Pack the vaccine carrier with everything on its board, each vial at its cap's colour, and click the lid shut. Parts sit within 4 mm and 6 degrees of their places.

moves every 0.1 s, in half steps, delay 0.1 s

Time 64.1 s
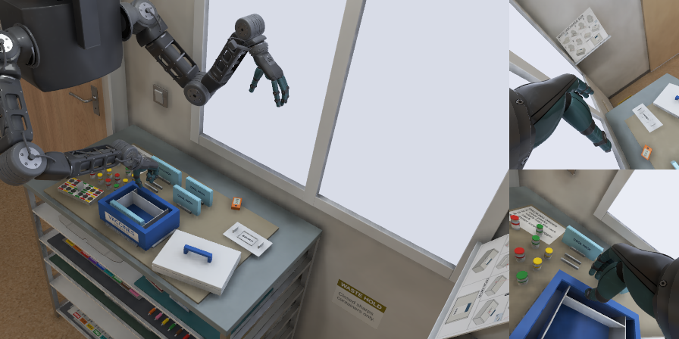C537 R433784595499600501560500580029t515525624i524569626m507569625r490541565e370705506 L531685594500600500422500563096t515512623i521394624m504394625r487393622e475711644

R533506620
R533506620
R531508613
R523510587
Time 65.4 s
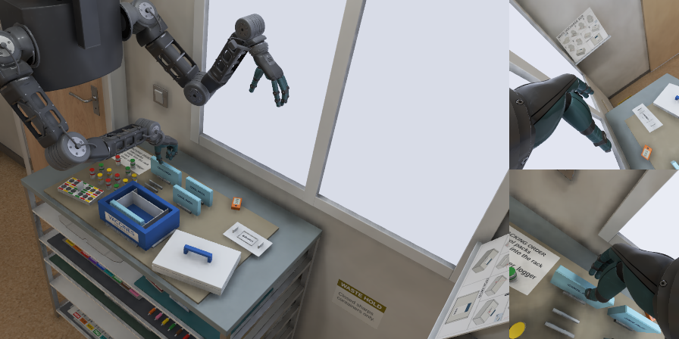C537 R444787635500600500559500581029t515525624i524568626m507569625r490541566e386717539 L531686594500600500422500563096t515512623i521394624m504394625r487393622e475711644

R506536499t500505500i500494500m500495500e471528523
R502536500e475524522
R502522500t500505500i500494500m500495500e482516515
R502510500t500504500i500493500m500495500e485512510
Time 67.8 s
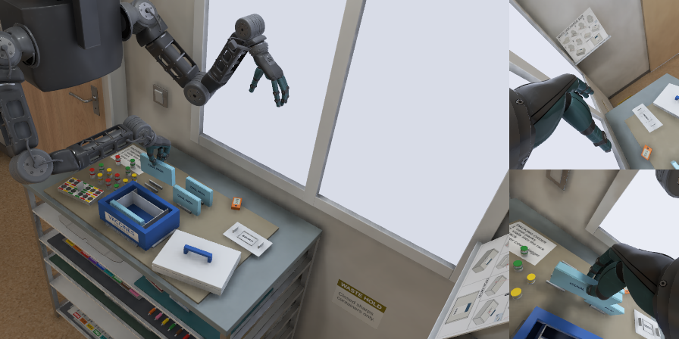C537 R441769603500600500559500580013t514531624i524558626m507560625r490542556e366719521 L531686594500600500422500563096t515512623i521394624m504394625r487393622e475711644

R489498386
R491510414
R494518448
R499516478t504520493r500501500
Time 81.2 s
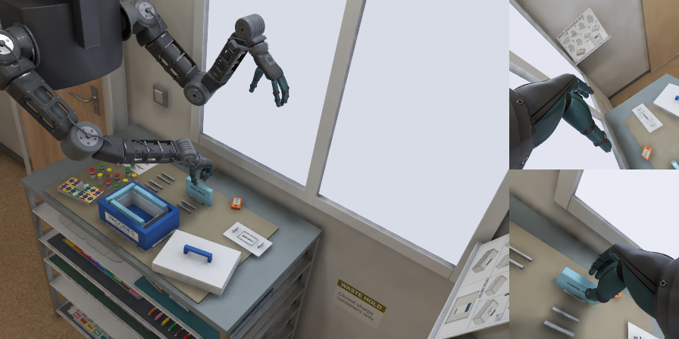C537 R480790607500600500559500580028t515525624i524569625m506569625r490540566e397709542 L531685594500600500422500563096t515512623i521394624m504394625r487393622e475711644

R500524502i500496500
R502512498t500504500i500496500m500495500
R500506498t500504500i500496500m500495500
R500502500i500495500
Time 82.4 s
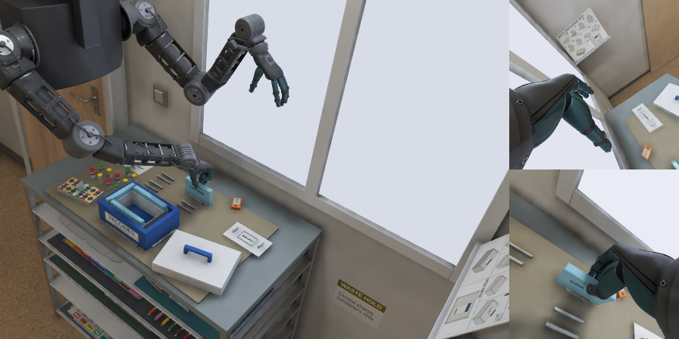C537 R480793608500600500559500580013t515533624i524561625m507561625r490540563e397710546 L531686594500600500422500563096t515512623i521394624m504394625r487393622e475711644

R500454500t502518494r500500497
R500432500
R500416498500502500500e507474450
R491418483500514500500i498492497r500501497
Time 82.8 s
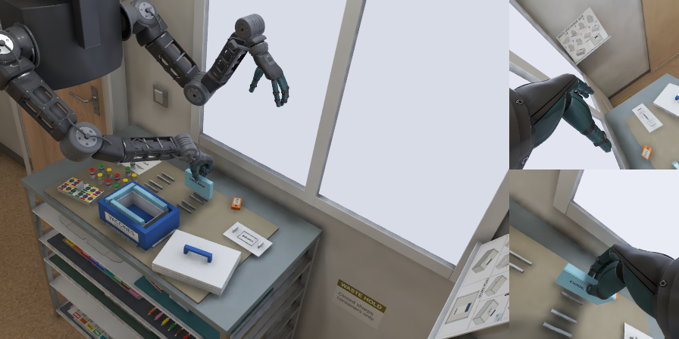C537 R480782608500600500560500580013t515533624i524560625m507561625r490540559e397708540 L531686594500600500422500563096t515512623i521394624m504394625r487393622e475711644

R478434463500530502500
R463460441500548502500
R457478430500560502500r500501499
R452486424500566500500
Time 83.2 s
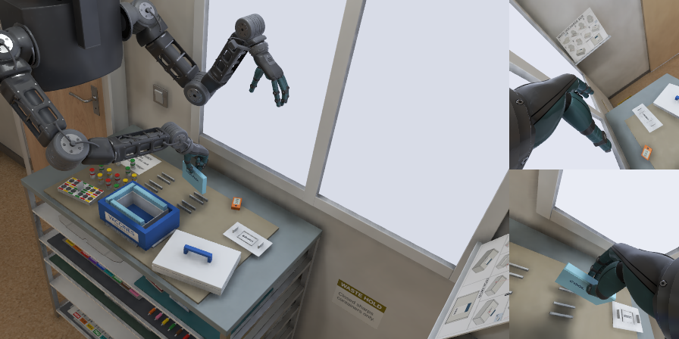C537 R475770598500600500578500562013t515533624i524561625m507561625r490541557e391706526 L531685594500600500422500563096t515512623i521394624m504394625r487393622e475711644

R454486424500568500500
R454488422500568500500
R454488422500568500500
R454488422500568502500
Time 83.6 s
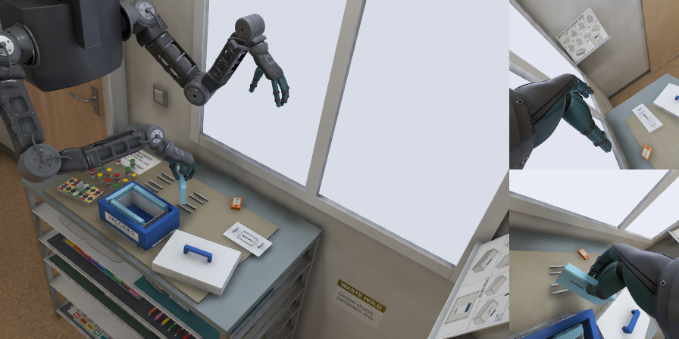C537 R465767581500600500599500517013t515533624i524561625m507561625r490542556e374713517 L531685594500600500422500563096t515512623i521394624m504394625r487393622e475711644

R454490424500568502500
R454490424500566500500e447516496
R454492424498566500500e455512497
R459502429498560502500
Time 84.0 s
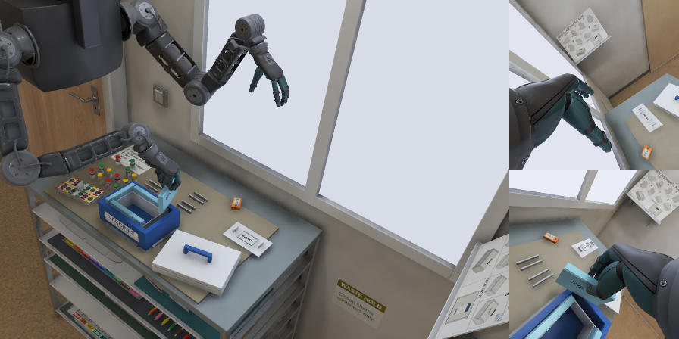C537 R455765565501600501595499468013t515533624i524561625m507561625r490542556e360718516 L531686594500600500422500563096t515512623i521394624m504394625r487393622e475711644

R465516443500550502500
R479532467500530502500
R492540487498514502500
R500526498
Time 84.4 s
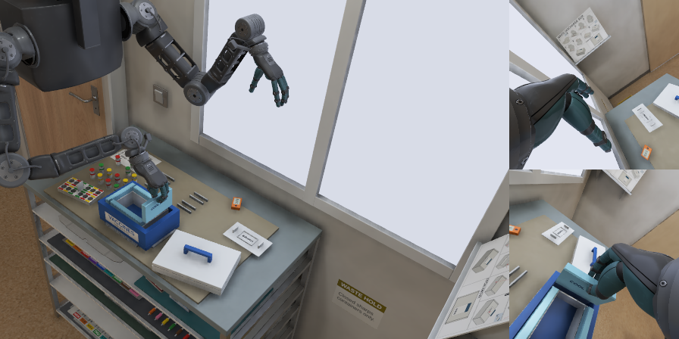C537 R449769555500600500581500441013t515533624i524561625m507560625r490542556e353720517 L531686594500600500422500563096t515512623i521394624m504394625r487393622e475711644

hold
R500500500
hold
hold
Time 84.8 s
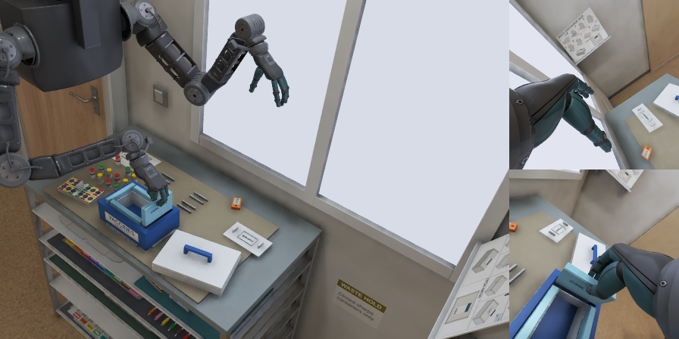C537 R449771554500600500580500440013t515533624i524561625m507560625r490542556e352721518 L531685594500600500422500563096t515512623i521394624m504394625r487393622e475711644

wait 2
R500506500
R500514500498500500500
R500526500
R500536502
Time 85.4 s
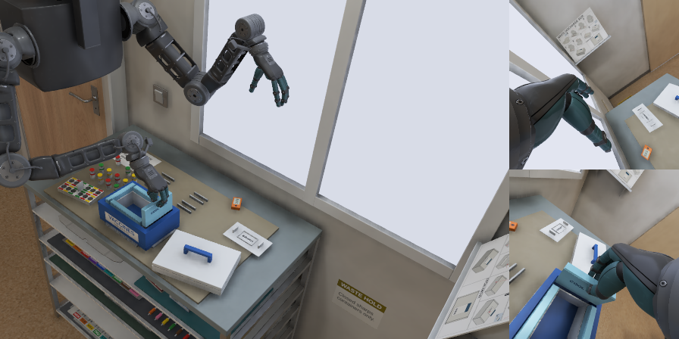C537 R449773554500600499580500440013t515533624i524561625m507560625r490542556e352722518 L531686594500600500422500563096t515512623i521394624m504394625r487393622e475711644

R498548502e501504506
R500554500
R502546498
R500536500
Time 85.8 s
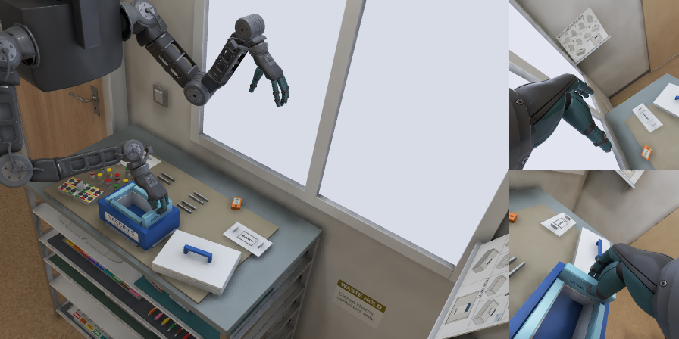C537 R449783555499600499580500440013t515533624i524561625m507560625r490542556e352723520 L531686594500600500422500563096t515512623i521394624m504394625r487393622e475711644

R500524500
R500516500
R500506500
hold
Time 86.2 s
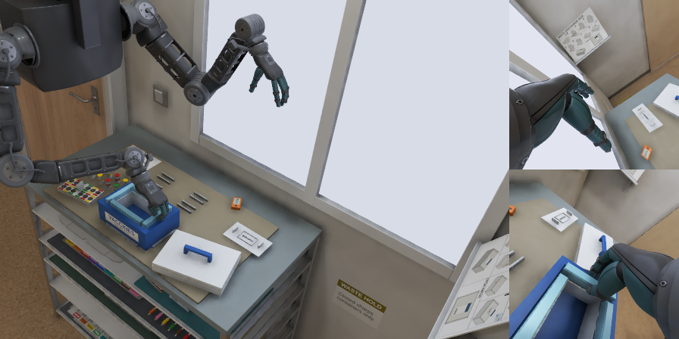C537 R449789555499600499580500440013t515533624i524561625m507560625r490542556e352724522 L531686594500600500422500563096t515512623i521394624m504394625r487393622e475711644

Rt503518494i499493498m498490496r500501499
hold
R500500500t502514496i499495499m499492497
Rt501505499i500498499m501497499r500500501
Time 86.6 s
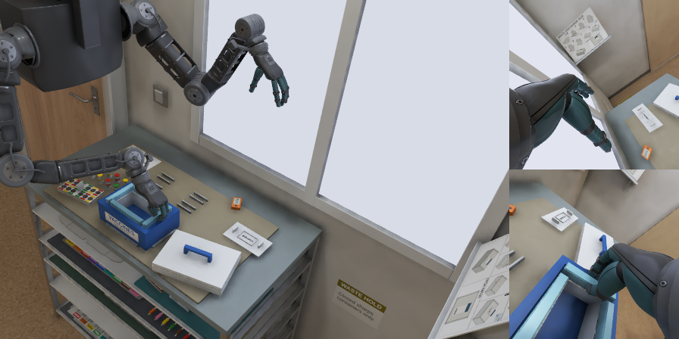C537 R449789555499600499580500440013t515533624i524561625m506560625r490543556e352724522 L531686594500600500422500563096t515512623i521394624m504394625r487393622e475711644

R500498500t500499500i500501500m501501500r500499501
R500496500t500497500i500503500m501503500
R500490500t500495500i500505500m500505500
R500472500t500493500i500507500m500508500r500499504
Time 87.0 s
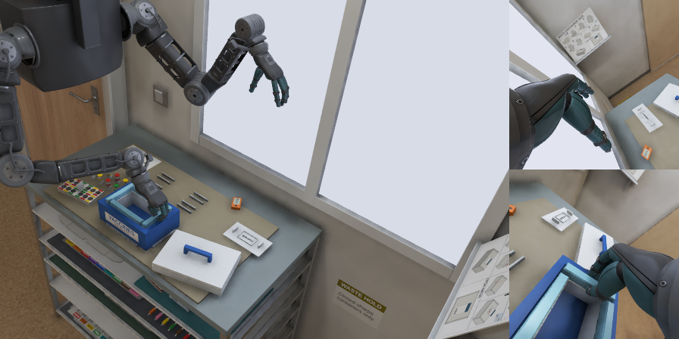C537 R449789555500600499580500440017t515530625i524562625m507562626r490542556e352724522 L531686594500600500422500563096t515512623i521394624m504394625r487393622e475711644

R498456502t500496500i500504500m500505500r500499505
R486466516500488502500i500502500r500499505e493490483
R469488535500474502500r500499505e483488478
R446500559500456500500m499500500r500499505e468488475
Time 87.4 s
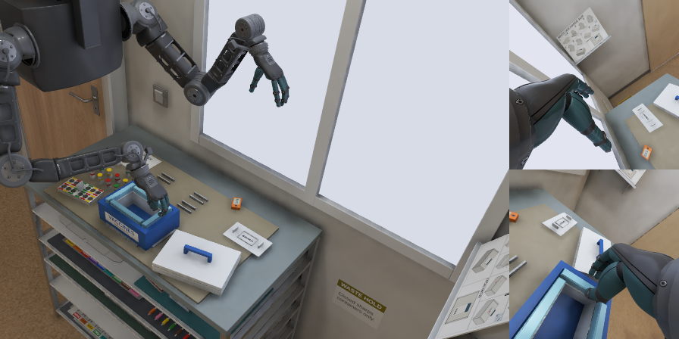C537 R448782556499600499582500443028t515525625i524568625m507569626r490541561e351723520 L531685594500600500422500563096t515512623i521394624m504394625r487393622e475711644

R431500579502442500500e461486472
R422500589502434500500e465484471
R421500591502432500500e474482474
R421500591502432500500e482484476
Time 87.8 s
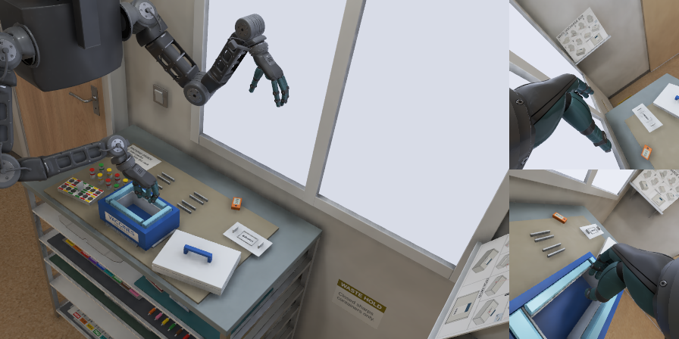C537 R434782571500600499598500479028t515525625i524568625m506569626r490540566e344720514 L531686594500600500422500563096t515512623i521394624m504394625r487393622e475711644

R421500591502432500500e493486481
R419500591500432502500e504488485
R421498591500430502500e517488489
R421500593502430500500e529492494
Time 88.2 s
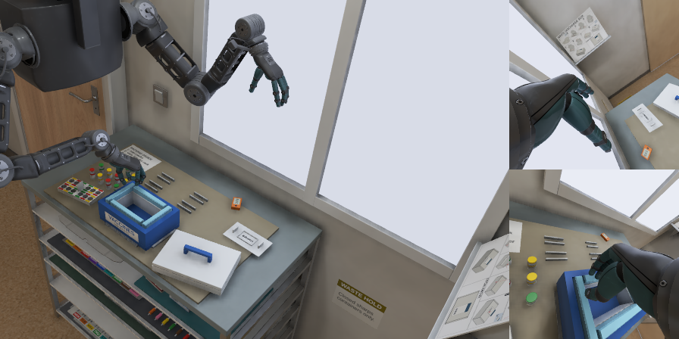C537 R417782591500600499596500529028t515525625i524568625m506569626r490540566e342717510 L531685594500600500422500563096t515512623i521394624m504394625r487393622e475711644

R421500593502432500500e542496498
R421500591502432502500e557498505
R423500591502432502500e569498516
R423504591500432502500e581502528
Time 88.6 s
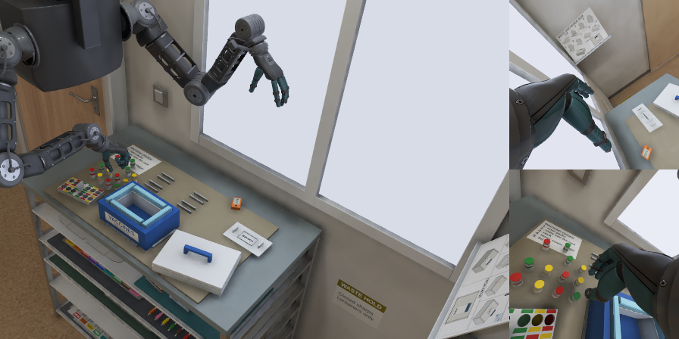C537 R400782611501600500569500572028t515525625i524568625m506569626r490540566e351716510 L531686594500600500422500563096t515512623i521394624m504394625r487393622e475711644

R423512591500432502500e590504543
R429534582500438502500e579510555
R440554570502446500500e546522562
R461560546502466500500e504528550
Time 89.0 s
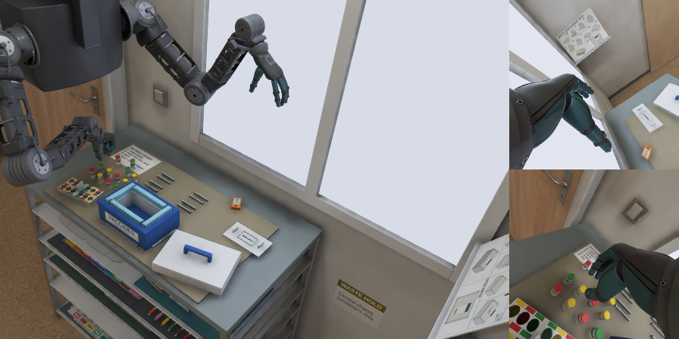C537 R384785629500600500527500596028t515525625i524568625m506569626r490540566e367717518 L531685594500600500422500563096t515512623i521394624m504394625r487393622e475711644

R481550523500484502500e480526531
R497530505
R502510502
hold
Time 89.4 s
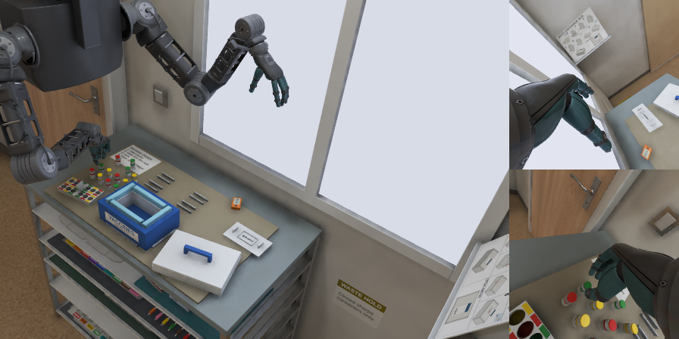C537 R378795636500600500511500599028t515525625i524568625m506569626r490540566e366722526 L531686594500600500422500563096t515512623i521394624m504394625r487393622e475711644

hold
hold
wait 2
R502518502e483510507
R507534505t500506500i500495500m500494500e472516514
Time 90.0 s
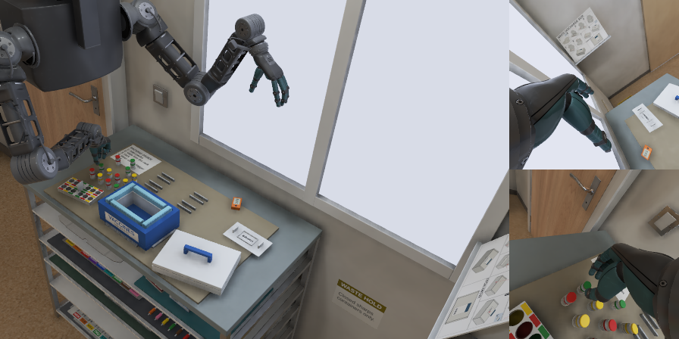C537 R379796636500600500511500599028t515525625i524568625m506569626r490540566e366722526 L531685594500600500422500563096t515512623i521394624m504394625r487393622e475711644

R503534504
R502522502i500495500m500494500
R500514500t500505500i500495500m500494500
Rt500505500i500495500m500494500
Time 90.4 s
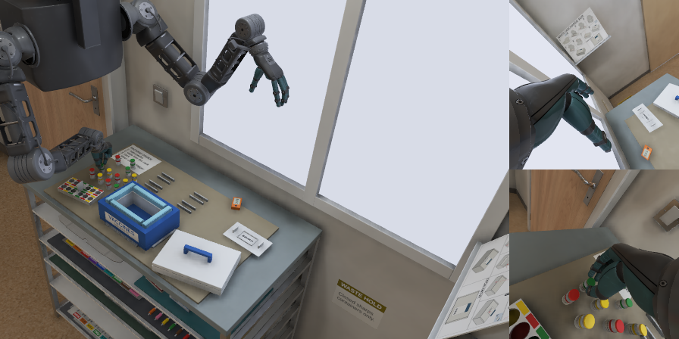C537 R380802636500600500511500599017t515531625i524563625m506562626r490540566e363724528 L531685594500600500422500563096t515512623i521394624m504394625r487393622e475711644

R500502500i500495500m500494500
Rt500503499i499499500m500498499
Rt501508497i499497498m500497497r500500499
Rt501513496i499495498m500495497r500500497
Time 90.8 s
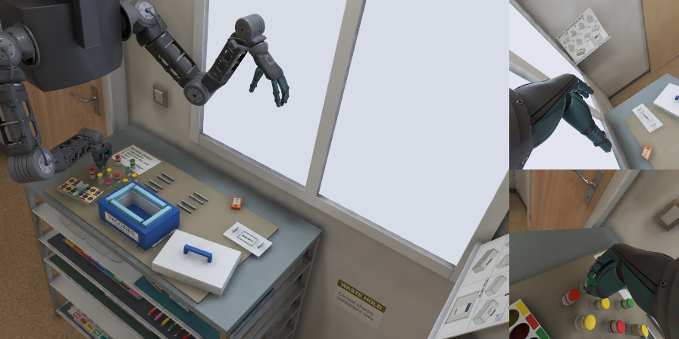C537 R380802636500600500511500599013t515532625i524560626m506559626r490540566e363725529 L531685594500600500422500563096t515512623i521394624m504394625r487393622e475711644

R500500500t501514496i499494498m500494497
R500496500t501513496r500500497
R500490500i499493498r500500497
R500484500
